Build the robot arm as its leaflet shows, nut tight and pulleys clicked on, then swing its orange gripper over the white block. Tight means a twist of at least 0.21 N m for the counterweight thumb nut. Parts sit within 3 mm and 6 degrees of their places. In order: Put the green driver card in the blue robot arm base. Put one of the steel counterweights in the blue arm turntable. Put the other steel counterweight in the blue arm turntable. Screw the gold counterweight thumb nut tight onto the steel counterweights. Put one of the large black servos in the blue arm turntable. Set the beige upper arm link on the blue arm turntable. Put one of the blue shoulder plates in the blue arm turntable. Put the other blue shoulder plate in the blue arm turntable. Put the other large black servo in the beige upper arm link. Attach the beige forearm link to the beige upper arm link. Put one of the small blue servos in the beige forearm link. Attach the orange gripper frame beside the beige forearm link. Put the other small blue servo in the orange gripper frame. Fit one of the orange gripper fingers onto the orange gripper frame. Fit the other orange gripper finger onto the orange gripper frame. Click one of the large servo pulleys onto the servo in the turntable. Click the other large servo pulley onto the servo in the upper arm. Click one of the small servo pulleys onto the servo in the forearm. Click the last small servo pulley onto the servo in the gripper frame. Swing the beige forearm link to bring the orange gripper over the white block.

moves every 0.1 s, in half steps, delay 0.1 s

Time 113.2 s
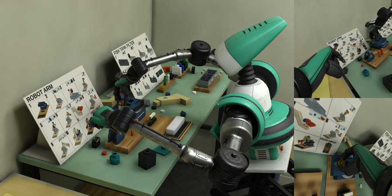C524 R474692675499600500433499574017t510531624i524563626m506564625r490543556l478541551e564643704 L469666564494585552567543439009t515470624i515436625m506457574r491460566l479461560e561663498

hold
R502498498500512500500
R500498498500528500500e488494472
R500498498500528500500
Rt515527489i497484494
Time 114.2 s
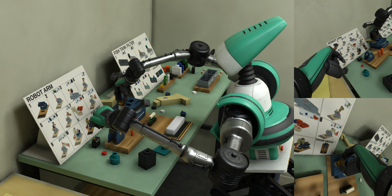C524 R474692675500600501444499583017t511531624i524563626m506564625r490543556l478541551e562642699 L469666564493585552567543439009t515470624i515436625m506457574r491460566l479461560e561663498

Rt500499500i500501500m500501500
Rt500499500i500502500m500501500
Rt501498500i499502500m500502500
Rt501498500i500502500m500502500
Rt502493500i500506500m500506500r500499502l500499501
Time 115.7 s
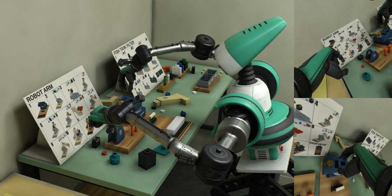C524 R482677681496600500442497581032t514523624i524570625m506570625r490540565l478539559e568637706 L463677584491592539574532441015t515474624i516432625m506457574r491460566l479461560e552662501

R591464575500484512500e609496602 L482536576470476500500
R591472577500480516500e620510597 L482536570470476500500
R592478579502476518500e635522591 L481534568468476498500
R594482579501474520500e647538580 L481532568468474498500
R596488580501472522500e658558568 L480536572468474500500
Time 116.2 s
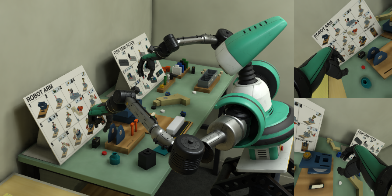C524 R503669701482598500430487570032t514523624i524570625m506570625r490540566l479539560e595636731 L457686601489599512585515450015t515474624i516432625m506457574r491460566l479461560e533661513

R596490580499472524500e669570549 L480542576470476500500
R594490579501472524500 L476546586470478500500
R596492580501472524500 L476556588472480498500e438496619
R594494579501474522500 L476558586478484499500
R594496581499476520500 L478556572486488500500
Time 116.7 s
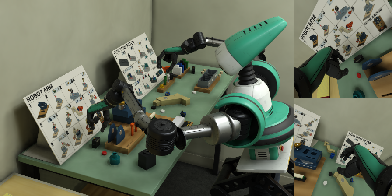C524 R526666721462592494420470551032t514523624i524570625m506570625r490540566l479539560e636653742 L452698620492599486594503465015t515474624i516432625m506457574r491460566l479461560e515661538

R594498579500478516500 L485552548492492501500
R594498579500482514500 L491544525
R592498579500486512500e578560446 L497524508498498502500
R590500579499488510500e557554451
R583502572499490506500e542546459
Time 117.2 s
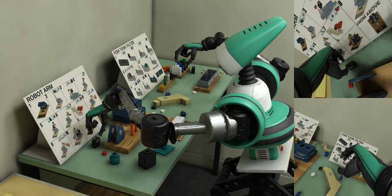C524 R549666741451587488417459539032t514523624i524570625m506570625r490540566l479539560e666671730 L449708629493598480595501469015t515474624i516432625m506457574r491460566l479461560e510663552

R569502560499492504500
R540502534
hold
L498500500
R498498500
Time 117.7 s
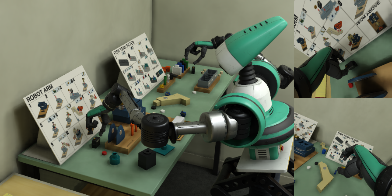C524 R560666751450585485417457535032t514523624i524570625m506570625r490540566l479539560e673678724 L449708629492598480595501469015t515474624i516432625m506457574r491460566l479461560e510663552

hold
L500508500
L498520498500502500500
L498530498
L500530498
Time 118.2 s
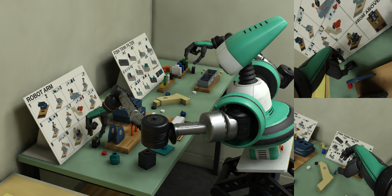C524 R560666751450585485417457535032t514523624i524570625m506570625r490540566l479539560e673678724 L448710629492598480595501469015t515474624i516432625m506457574r491460566l479461560e510664552

L502526498
L500518500
L500510500
hold
hold
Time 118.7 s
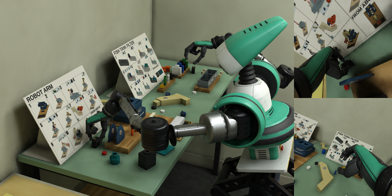C524 R560666751450585485417457535032t514523624i524570625m506570625r490540566l479539560e673678724 L448715629492598480595501468015t515474624i516432625m506457574r491460566l479461560e510666552

Li499500500
Lt500496500i499504500
hold
Li500505500
Lt500497500i501505500
Lt500497500i501505500
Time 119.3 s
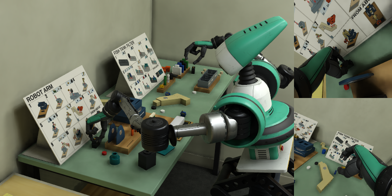C524 R560666751450585485417457535032t514523624i524570625m506570625r490540566l479539560e673678724 L448715629492598480595501468009t515471624i515436626m506457574r491460566l479461560e510666552

Li500501500
Li500504499r500500499
L500500500t501494498i501508497m500500498r500500498l500500498
Lt501490497i502512496m501500497r500500497l501500497
Lr500500497
Lt501489497m500500497r500500497l501499497
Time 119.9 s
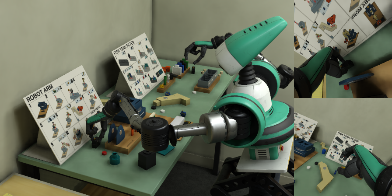C524 R560666751450585485417457535032t514523624i524570625m506570625r490540566l479539560e673678724 L448715629492598480595501468007t515470624i516439625m506457573r491460564l479461558e510666552

Lm500500497r500500497
Lm500500497r500500497l500500498
Lm500500497r499500497l500500498
hold
L500490500m500500497r500499497l500499498
L502466502500502500500
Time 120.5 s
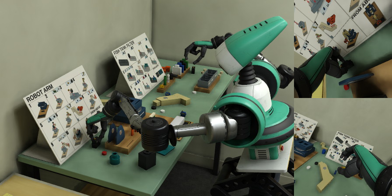C524 R560666751450585485417457535032t514523624i524570625m506570625r490540566l479539560e673678724 L448715629492598480595501468007t515469624i516439625m506456567r490460559l479460554e510666552

L507440511500508500500m500500497r500499498l500499498
L516418528500518500500e497464510
L528412546500526500500
L533416555500534500500m500499498r500499499l500499499
L533430555500538498500
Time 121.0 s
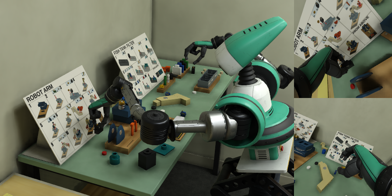C524 R560666751450585485417457535032t514523624i524570625m506570625r490540566l479539560e673679724 L452699635490598481590501456007t515469624i516439625m507456564r490459557l478459551e510660554

L530444548498540498500
L526454544498540500500r499498500
L523460539500540500500
L523464537502540500500
L521468535500540498500e501488510
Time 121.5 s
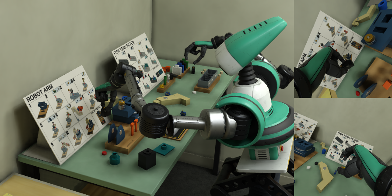C524 R560666751450585485417457535032t514523624i524570625m506570625r490540566l479539560e673678724 L458686647484598485569500428007t515469624i516439625m507455562r490457556l478458551e509656558

L521470535500540500500
L519472535500540500500
L521474535500540500500
L521476535500540498500
L521476535500540498500
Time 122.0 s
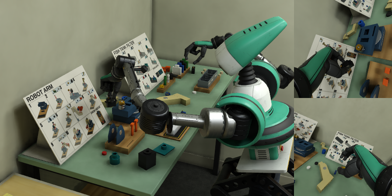C524 R560666751450585485417457535032t514523624i524570625m506570625r490540566l479539560e673678724 L463679657480597490540499408007t515469624i516439625m507455562r490457556l478458551e509655562

L521478535500540498500
L523478537500538500500
L525480542500540500500
L526482544500540500500
L530486548500540500500
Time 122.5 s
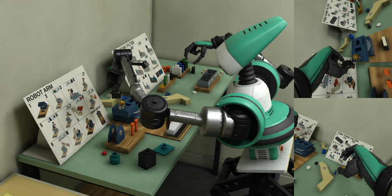C524 R560666751450585485417457535032t514523624i524570625m506570625r490540566l479539560e673678724 L469674667479598497507498400007t515469624i516439625m507455562r490457556l478458551e509654571

L533492555500538500500e509492554
L536506563500540500500
L538528566500538500500
L531560555500534500500
L521576537500526500500
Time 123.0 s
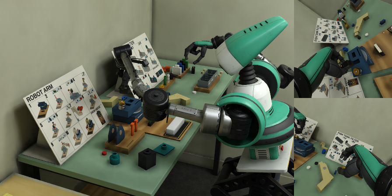C524 R560666751450585485417457535032t514523624i524570625m506570625r490540566l479539560e673678724 L477677682479598503473498404007t515469624i516439625m507455562r490457556l478458551e511654585

L510572517500516500500
L505554507500510500500
L502528500
L502512500
Lt502489497i501510497
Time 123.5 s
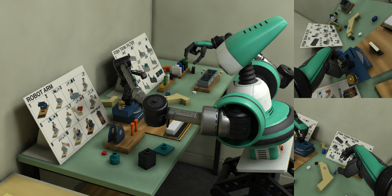C524 R560666751450585485417457535032t514523624i524570625m506570625r490540566l479539560e673678724 L479690686479598505462497407007t515469624i516439625m507455562r490457556l478458551e512662589

hold
hold
hold
hold
L500498498
hold
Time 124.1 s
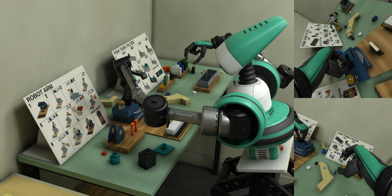C524 R560666751450585485417457535032t514523624i524570625m506570625r490540566l479539560e673678724 L479691686479598505462497407007t516469624i516439625m507455562r490457556l478458551e512663589

hold
hold
L500500498503504506500
L500500498506508513500
L500500498507508511500
L498498498503504506500e497498490
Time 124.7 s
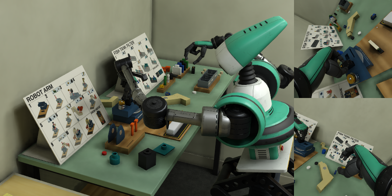C524 R560666751450585485417457535032t514523624i524570625m506570625r490540566l479539560e673678724 L479691686474596509459497409007t516469624i516439625m507455562r490457556l478458551e511663587

hold
L500498500
hold
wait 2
L500500500500500498500
L500504500497500492500
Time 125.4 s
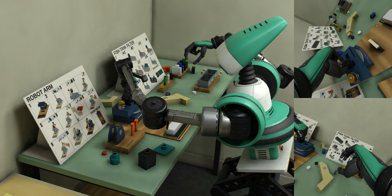C524 R560666751450585485417457535032t514523624i524570625m506570625r490540566l479539560e673678724 L479691685473596510459497409007t516469624i516439625m507455562r490457556l478458551e511663586

L502506502497500492500
L502506502
L500504500
L500506498
L500506498
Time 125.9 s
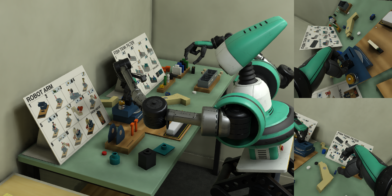C524 R560666751450585485417457535032t514523624i524570625m506570625r490540566l479539560e673678724 L479692686477597508458498409007t516469624i516439625m507455562r490457556l478458551e511664588

L500510500
L500498500
hold
Lt500489497
hold
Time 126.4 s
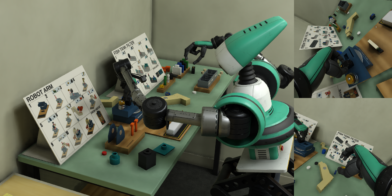C524 R560666751450585485417457535032t514523624i524570625m506570625r490540566l479539560e673678724 L479692686477597508458498409007t516469624i515439625m507455562r490457556l478458551e511664588

hold
hold
L500492500
L500484500
L500484500
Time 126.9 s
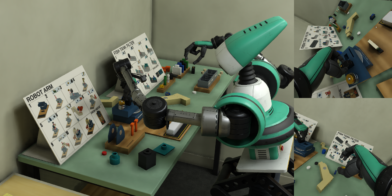C524 R560666751450585485417457535032t514523624i524570625m506570625r490540566l479539560e673678724 L479692686477597508458498409007t515469624i515439625m507455562r490457556l478458551e511664588

hold
L500498498
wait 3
L500500500499500496500
L498506500499498492500
L498508500
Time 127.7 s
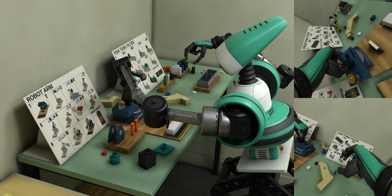C524 R560666751450585485417457535032t514523624i524570625m506570625r490540566l479539560e673678724 L479690686478597508458498409007t515469624i515439625m507455562r490457556l478458551e511663588

L500510500501500496500
L500506500
L500506500
L500506500
L500508498
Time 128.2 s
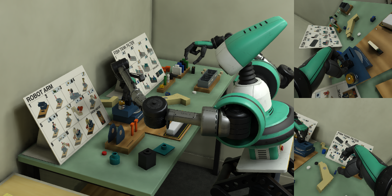C524 R560666751450585485417457535032t514523624i524570625m506570625r490540566l479539560e673678724 L479692686481598508459500409007t515469624i515439625m507455562r490457556l478458551e512664589

L500510498
L500512498
L502512500
L502512500
L500512500
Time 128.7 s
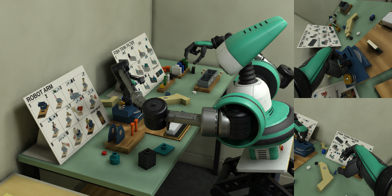C524 R560666751450585485417457535032t514523624i524570625m506570625r490540566l479539560e673678724 L479695686481598508459500409007t515469624i515439625m507455562r490457556l478458551e511666589

L500512498
L500508500
hold
hold
L500500500
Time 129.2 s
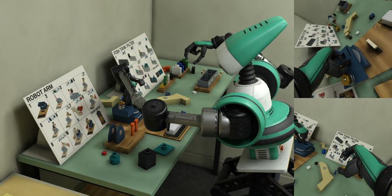C524 R560666751450585485417457535032t514523624i524570625m506570625r490540566l479539560e673678724 L479697686481598508459499409007t515469624i515439625m507455562r490457556l478458551e512667589

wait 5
Lt501493498i501507498
Lt500498500i500502500
Lt500501500i500499500
Lt500502500i500498500
L500500500t500502500i500498500
Li500498500
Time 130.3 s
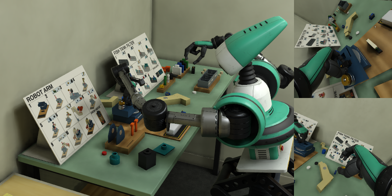C524 R560666751450585485417457535032t514523624i524570625m506570625r490540566l479539560e673678724 L479697686481598508459499409009t515470624i515437625m507455562r490457556l478458551e512667589

Lt500502500
hold
Lt500503500i499497500
R496504497500502500500t501497500i500503500m500504500 L500494498
R477534493497512494500t501491500i500509500m500509500 L500472498
R457564486494522487500t500486500i500514500m500514500 L499444492t500503500
R454572484492530483500t500488500 L497426463500498500500i500501500
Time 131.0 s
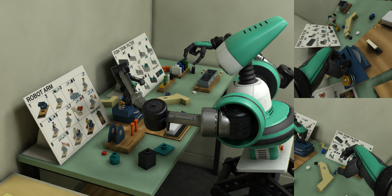C524 R559669751451586486417458538038t515520624i524574625m506574625r490540566l479539560e673678724 L479696686481598508459499409012t515472624i515434625m507455562r490457556l478458551e512666589

R461560487492534483500m500507500 L493426432498496500500t500499500i501500500m500501505r500502503l500502504
R467546488492534483500 L491432406496496499500i500499500m500501504r500501503l500501503
R471540488492534483500i500501500 L490442396496498497500t500499500i500499500m500501508r500502506l501502506e487480419
R475538493492536483500 L489452389494496497500m500500504r500501503l501500503
R477536493493536481500 L487456387495494495500r500500502l500500503
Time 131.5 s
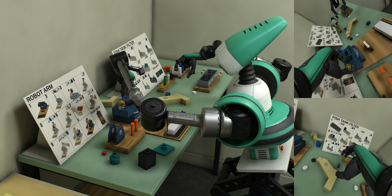C524 R549683748461592492426474562061t515508624i524585625m506585625r490540566l479539560e668670729 L478679669481598506461498408012t515472624i515433625m507457567r490458560l478460554e509660576

R475536493493536481500 L489460386493494495500m500500502r500500502l500500502
R475538493493534481500 L490462384493492495500
R473542492492534483500 L488464383493492495500m500500502r500500502e510486423
R471548492492534483500 L488466383493490493500m499500502r500500502l501500501
R467558491494534483500 L488468383493490491500m499500502
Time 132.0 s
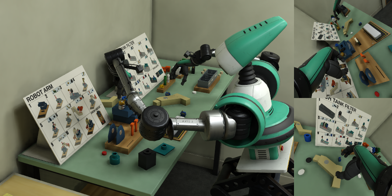C524 R543693746473596495445489583062t515508624i524585625m506585625r490540566l479539560e654664737 L475669641484599501467495406012t515472624i515433625m507457571r490459564l478460558e510658556

R467568491494530483500 L488474383493490489500m500500502
R473568492496520487500 L486476381495492489500m500499502r500501501l500501501
R482556496497512494500 L486476381497492490500i500501500
R494532497 L488478379499492490500e526496439
L488482379501492490500e528494441
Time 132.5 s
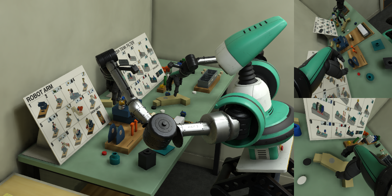C524 R536709744484598495464499593062t515508624i524585625m506585625r490540566l479539560e638661742 L473662611491600497474494404012t515472624i515433625m506457574r490460566l478461560e515657539

L488486377503494490500e530496443
R500500500 L486490377503496492500
L486498379503498494500
L488506383
L491526400501498496500
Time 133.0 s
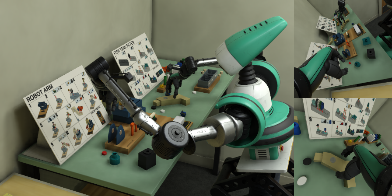C524 R536711744483598495464499593062t515508624i524585625m506585625r490540566l479539560e637661742 L470660581498600500478499402012t515472624i515434625m506456574r490460566l478461560e522657526

R502498500 L494540423
L496534457
L498514484
hold
hold
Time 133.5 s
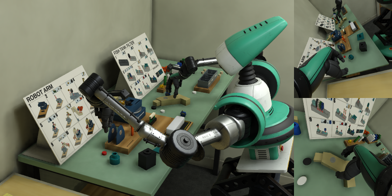C524 R536710744483598495464499593062t515508624i524585625m506585625r490540566l479539560e638661742 L469666564500600500479500402012t515472624i515434625m506456574r490460566l478461560e528660519

hold
R498514500
R498528502502502500500e494494503
R500536502e494500499
R500532500e496502501
